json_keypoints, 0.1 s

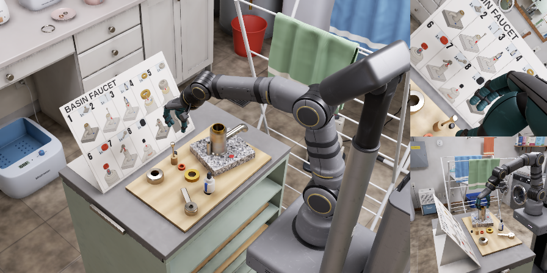R 538 78 206, -1 0 -100, 100 2 -1, 37, tips 13 10 105, 20 59 106, 5 60 105. Base. Camera -319 912 1212, 50 -56 -66, -75 -66 0
{"arm": {"points": [538.9, 78.3, 325.6, 509.5, 77.2, 205.8, 566.4, 78.4, 205.3], "thumb": [12.8, 10.0, 104.6], "index": [19.8, 58.8, 105.7], "middle": [5.2, 60.4, 105.5]}, "base": [0.0, 0.0, 0.000]}

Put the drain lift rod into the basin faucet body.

{"arm": {"points": [569.5, 63.7, 266.2, 547.4, 63.1, 146.2, 591.9, 64.6, 146.3], "thumb": [12.8, 21.0, 104.5], "index": [19.9, 56.5, 105.6], "middle": [5.2, 56.4, 105.5]}, "base": [-0.2, -0.1, 0.000]}
